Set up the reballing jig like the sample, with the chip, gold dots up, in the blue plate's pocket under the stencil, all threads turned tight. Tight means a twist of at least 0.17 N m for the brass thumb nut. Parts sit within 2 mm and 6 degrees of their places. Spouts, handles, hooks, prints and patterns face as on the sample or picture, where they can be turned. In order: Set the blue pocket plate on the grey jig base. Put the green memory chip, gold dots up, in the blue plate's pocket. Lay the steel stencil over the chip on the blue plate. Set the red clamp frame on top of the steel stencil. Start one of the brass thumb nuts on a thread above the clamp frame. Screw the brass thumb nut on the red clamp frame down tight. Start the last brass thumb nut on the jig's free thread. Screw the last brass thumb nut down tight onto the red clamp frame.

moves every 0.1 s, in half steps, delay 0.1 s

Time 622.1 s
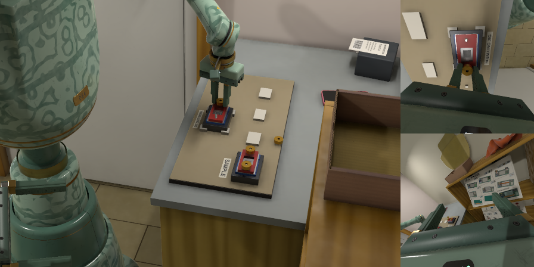C538 R452673415597509522517537409110e345683450 L515755609500600501429499571023e477673663

L500500500500614500500
L500500500500614500500
L500500500500616500500
L500500500500616500500
L500500500500614500500
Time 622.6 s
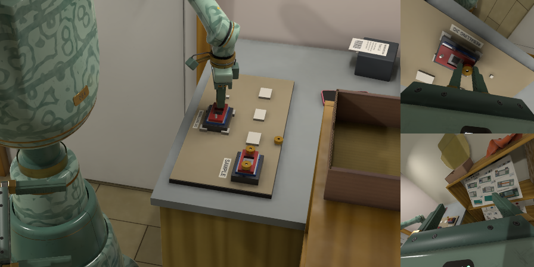C538 R452673416597509522517537409110e345683450 L515755610500600501514499599023e478672663

L500500500500614500500
L500500500500614500500
L500500500500614500500
L500500500500614500500
L500500500500616500500
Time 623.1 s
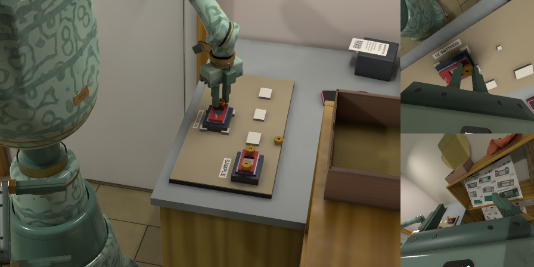C538 R452673416597509522517537409110e345683450 L515755610501600502592499540023e479671663

L500500500500616500500
L500500500500614500500
L500500500500614500500
L500500500500614500500
L500500500500614500500
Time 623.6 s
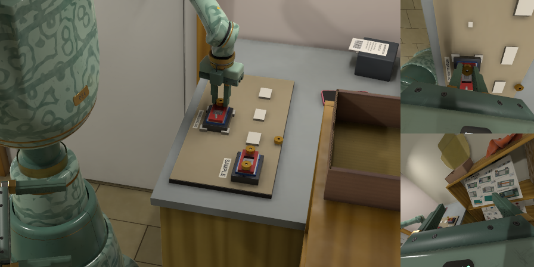C538 R452673416597509522517537409110e345683450 L515755610501600501575500434023e479670663

L500500500500616500500
L498500499500616500500
L498500499500614500500
L498500499500614500500
L498500499500614500500
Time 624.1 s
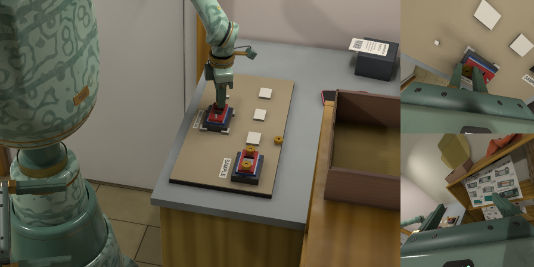C538 R452673416597509522517537409110e345683450 L515755610501600501482501402023e480669663

L498500499500614500500
L500500500500614500500
L500500500500616500500
L500500500500608500500
L499500502500570500500
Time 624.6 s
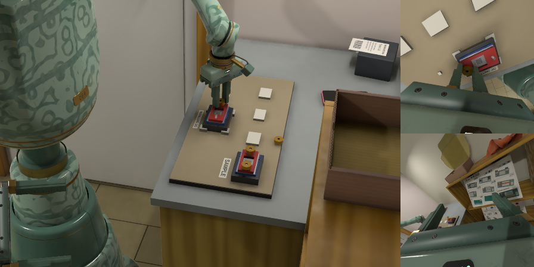C538 R452673416597509522517537409110e345683450 L515756610501600500408501460023e480668663

hold
hold
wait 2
L500500500500498500510
L500500500500488500509
L500498500500452500500
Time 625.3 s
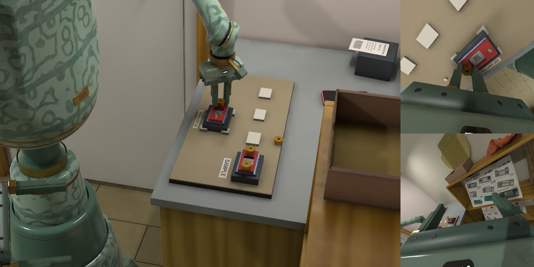C538 R452673416597509522517537409110e345683450 L515756610501600501408501462032e481668663

L500498500500412500500
L498500499500390500500
L498500499500386500500
L500500500500386500500
L500498500500386500500
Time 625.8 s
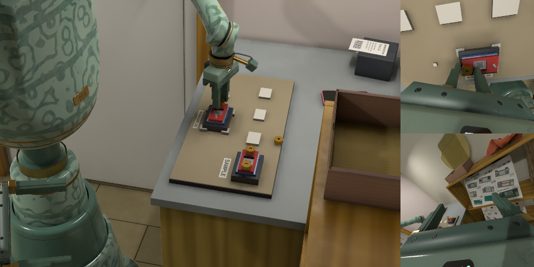C538 R452673416597509522517537409110e345683450 L515755610501600501464501407032e480669663

L500500500500386500500
L500500500500386500500
L500500500500386500500
L500498500500386500500
L500500500500388500500
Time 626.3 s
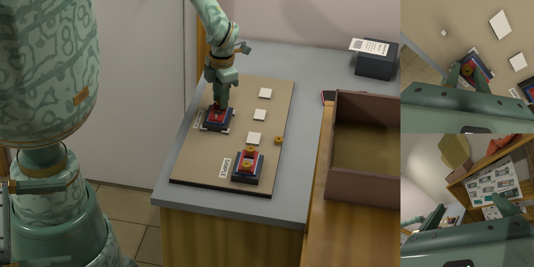C538 R452673416597509522517537409110e345683450 L515755610501600501561500420032e479670663

L499500502500388500500
L499500502499386502500
L500498500499386502500
L500498500500386500500
L500500500500386500500
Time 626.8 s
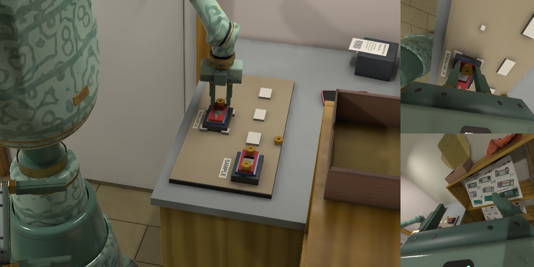C538 R452673416597509522517537409110e345683450 L515755610501600501600499509032e479671663

L500500500500386500500e503498499
L498500499500386500500
L500498500500386500500
L497500501499386502500
L499500502499386502500
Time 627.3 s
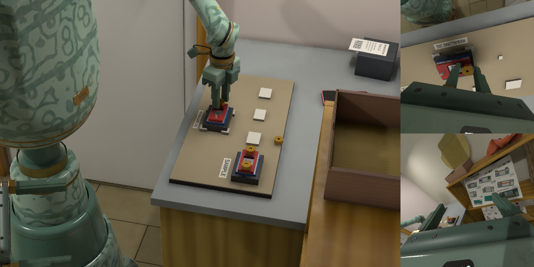C538 R452673416597509522517537409110e345683450 L515755610500600501534499594032e478671663

L500500500500386500500
L500498500500386500500
L498498499500386500500
L500500500500386500500
L500500500500386500500
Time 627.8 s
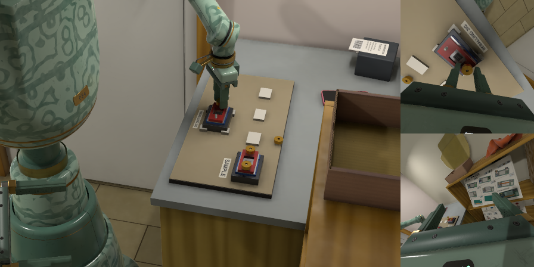C538 R452673416597509522517537409110e345683450 L515755610500600501446499584032e478672663

L500500500500386500500
L498500499500394500481
L498500499500430500500
L500498500500476500500
L500498500500538500500
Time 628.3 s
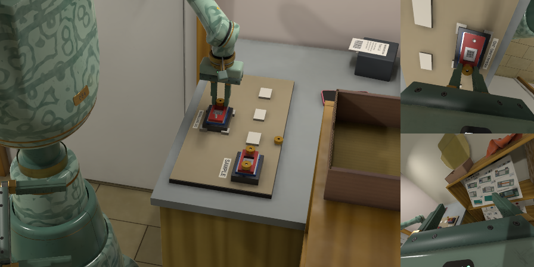C538 R452673416597509522517537409110e345683450 L515756610500600501402500519023e477673663

L500498500500586500500
L500498500500610500500
L500498500500616500500
L500498500500616500500
L500498500500614500500
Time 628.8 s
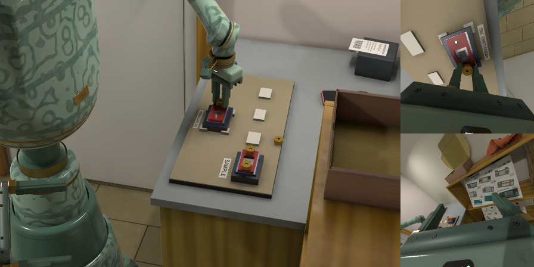C538 R452673416597509522517537409110e345683450 L515756610500600501454499589023e478672663

L500498500500614500500
L500498500500614500500
L500498500500614500500
L500498500500614500500
L500498500500616500500
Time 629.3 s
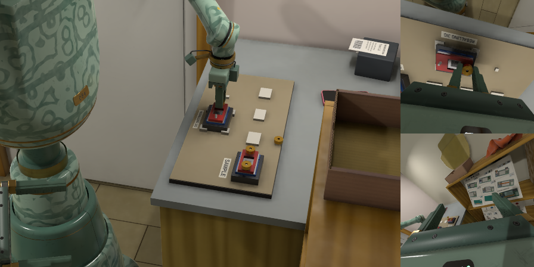C538 R452673416597509522517537409110e345683450 L515756610500600501543499590023e479671663

L500498500500616500500
L500498500500614500500
L500498500500614500500
L500498500500614500500
L500498500500614500500
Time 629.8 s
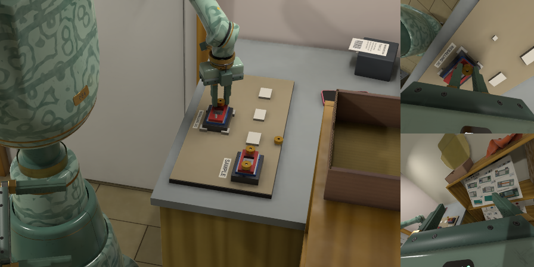C538 R452673416597509522517537409110e345683450 L515756610501600502600499500023e479670663

L500500500500614500500
L500500500500616500500
L500498500500616500500
L500498500500614500500
L500498500500614500500
